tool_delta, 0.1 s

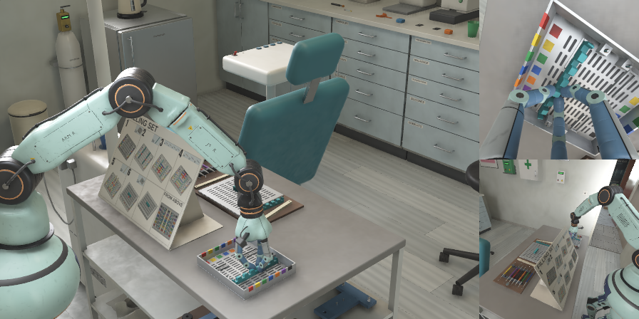R 14 990 1385, 6 99 -10, -64 12 76, 9, tips 0 -15 146, 10 5 144, -10 5 144. Base. Camera 1015, -1 44 90, 100 3 0

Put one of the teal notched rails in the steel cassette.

R500500501488500500491t500508496i497494497m504496497 B500500500
